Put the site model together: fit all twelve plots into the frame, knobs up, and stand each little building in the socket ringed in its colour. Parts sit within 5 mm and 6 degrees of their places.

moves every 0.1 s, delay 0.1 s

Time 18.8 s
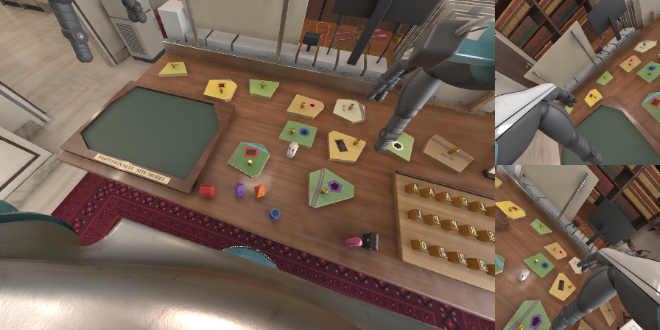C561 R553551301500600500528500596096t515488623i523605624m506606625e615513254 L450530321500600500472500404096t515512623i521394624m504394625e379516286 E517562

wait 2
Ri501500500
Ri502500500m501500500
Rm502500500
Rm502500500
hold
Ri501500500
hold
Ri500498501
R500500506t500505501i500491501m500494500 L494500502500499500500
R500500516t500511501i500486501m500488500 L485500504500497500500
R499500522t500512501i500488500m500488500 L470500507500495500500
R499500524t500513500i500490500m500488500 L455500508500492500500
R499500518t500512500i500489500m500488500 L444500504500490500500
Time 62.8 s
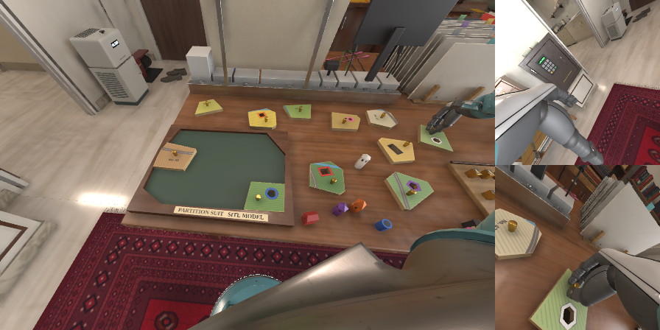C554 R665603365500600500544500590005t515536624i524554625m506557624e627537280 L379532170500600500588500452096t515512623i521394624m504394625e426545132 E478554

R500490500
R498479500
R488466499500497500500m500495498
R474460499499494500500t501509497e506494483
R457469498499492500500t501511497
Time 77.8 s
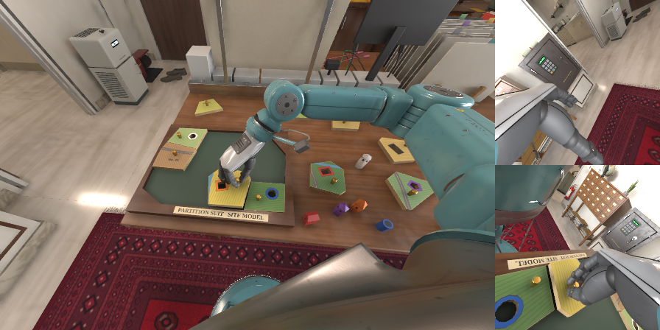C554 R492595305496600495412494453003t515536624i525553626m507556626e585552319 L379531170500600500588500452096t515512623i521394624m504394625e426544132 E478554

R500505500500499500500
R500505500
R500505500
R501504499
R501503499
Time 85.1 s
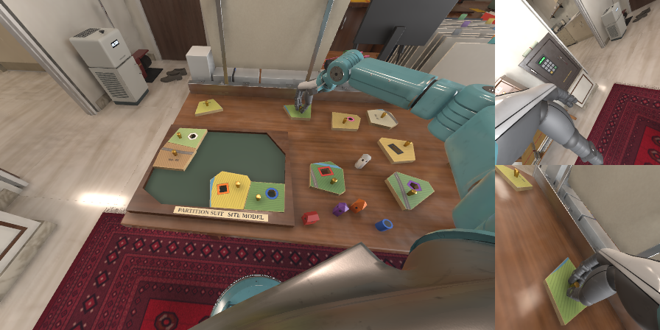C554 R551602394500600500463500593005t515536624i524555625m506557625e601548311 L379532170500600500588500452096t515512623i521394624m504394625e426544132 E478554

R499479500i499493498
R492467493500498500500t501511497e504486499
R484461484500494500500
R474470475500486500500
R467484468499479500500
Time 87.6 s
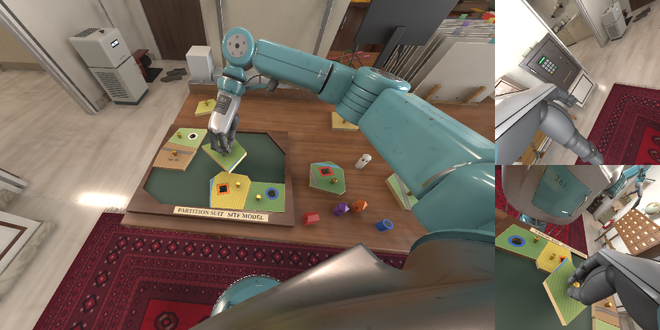C554 R483586325500600500456500410004t515537624i524554625m507557625e556548326 L379532170500600500588500452096t515512623i521394624m504394625e426544132 E478554

R467501468500471500500
R466502467500473500500
R467507468501475500500e450496484
R470513471501478500500e456498482
R480517480500484500500e470503485
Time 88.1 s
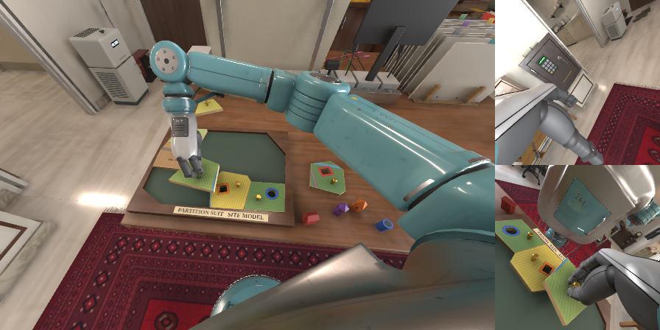C554 R465587308500600500507500400004t515537624i524554625m507557625e528547320 L379532170500600500588500452096t515512623i521394624m504394625e426544132 E478554

R490517490500491500500e484503491
R497511498500496501500e495501497
hold
hold
hold
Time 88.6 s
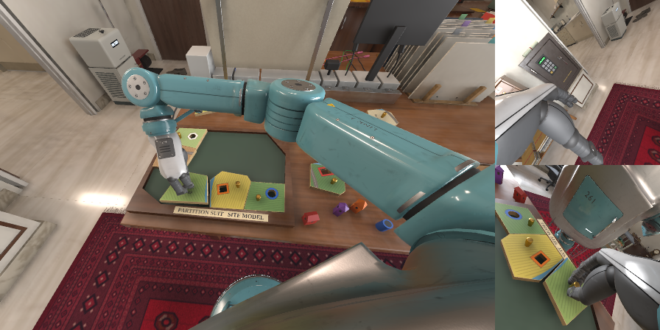C554 R460594303500600500524500403004t515537624i524554625m507557625e519548315 L379532170500600500588500452096t515512623i521394624m504394625e426544132 E478554

R501500500501501499500
R501502500502503497500
R500504500502504497500e499494500
R500505500e499493501
R500505500
R500505500
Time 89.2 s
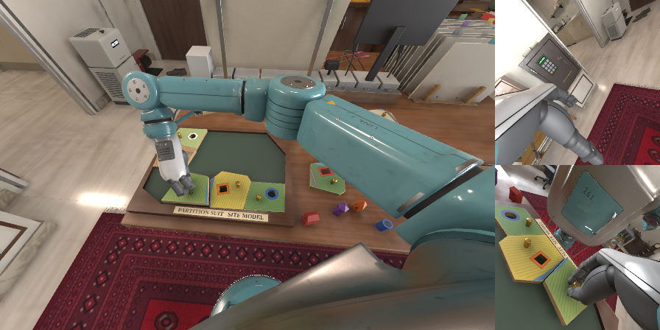C554 R460595303503600502520501402004t515537624i524554625m507557625e519546316 L379532170500600500588500452096t515512623i521394624m504394625e426544132 E478554

R500505500
R500505500
R500505500
R501504499
R502503498
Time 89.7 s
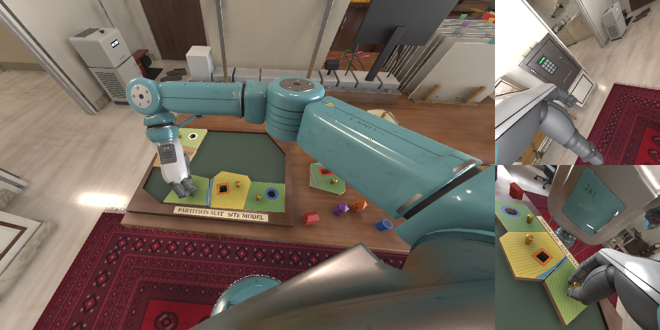C554 R460598303503600502520501402004t515537624i524554625m507557625e519547315 L379532170500600500588500452096t515512623i521394624m504394625e426544132 E478554

hold
R501501499
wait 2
Rt502510497i499496498m499495498
Rt501504499i500498499m500498499
Rt500499500i500501500m500501500
Ri500501500
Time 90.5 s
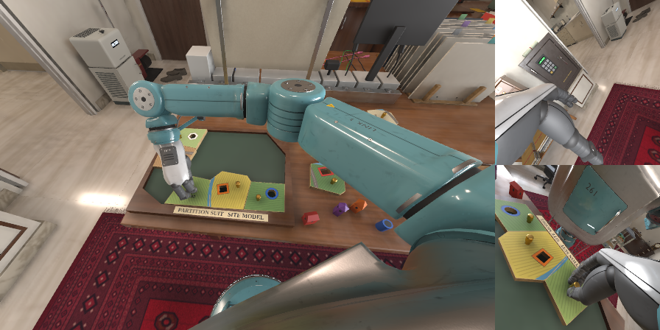C554 R460599302503600502520501402006t515535624i524555625m507558625e520548316 L379532170500600500588500452096t515512623i521394624m504394625e426544132 E478554

Rt500498500i500502500m500502500
Rt500498500i500502500m500503500
Rt500495500i500505500m500505500
Rt500491500i500511500m500509500
Rt501491500i500512500m500507500
Rt501492500i499510500m500505501
Ri499506500m500503501
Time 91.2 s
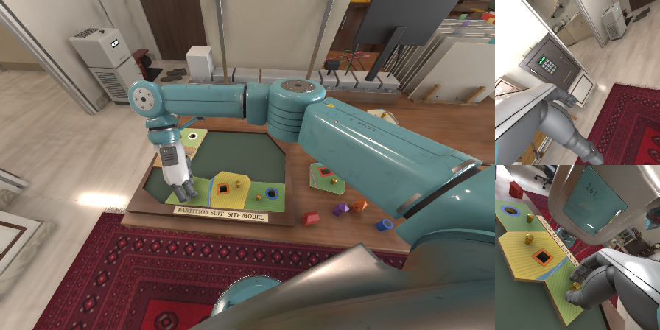C554 R460599302503600502520501402023t515528624i524565625m507566624e520548316 L379532170500600500588500452096t515512623i521394624m504394625e426544132 E478554

Rt500500501
R500500500t500507499i500498500m500499500
R500492500t501513498i500494500m500497500
R501482500t501515496i500493499m500495498
R512474507500505500500
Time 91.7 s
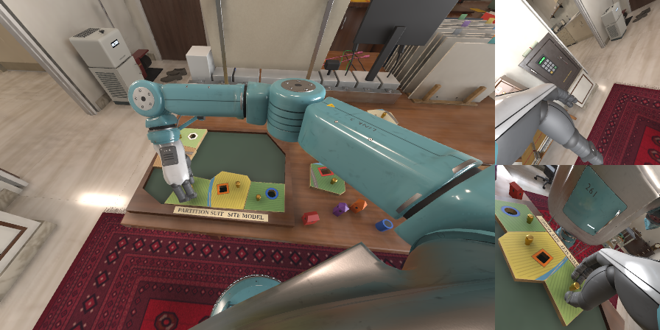C554 R461598302503600502520501402022t516530623i523568625m507566625e520547316 L379532170500600500588500452096t515512623i521394624m504394625e426544132 E478554

R527472515500511500500t499493502i501500501m500502501e536486518
R541480523500516500500e552490522
R548491527500519500500e561497519
R550499528499521500500e565502513
R550500528499523500500
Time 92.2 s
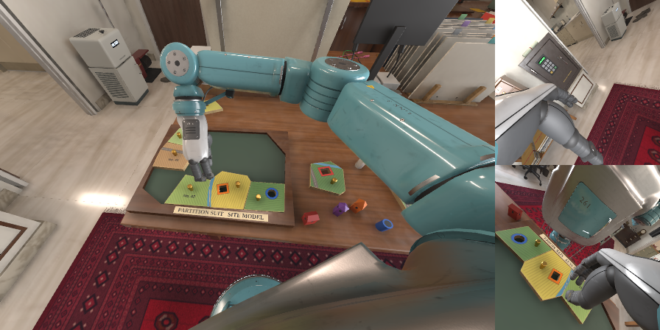C554 R476587311503600502498502400021t515529624i524565626m507565625e540543324 L379532170500600500588500452096t515512623i521394624m504394625e426544132 E478554

R549500527499524500500
R547500527500525500500
R546501526500525500500e557498491
R546500526500526500500e554496487
R545499525499526500500e551497483
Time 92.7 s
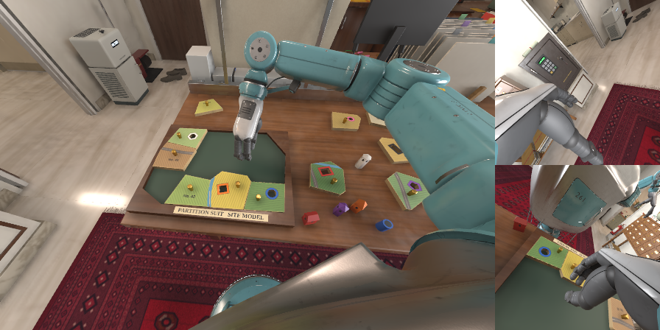C554 R502587326502600500455501411022t515528624i524565626m507566625e574543324 L379532170500600500588500452096t515512623i521394624m504394625e426544132 E478554

R545500525500527500500e547498480
R545500525500527500500e543497478
R545500525500527500500e540495476
R544500525500527500500
R544500525500527500500
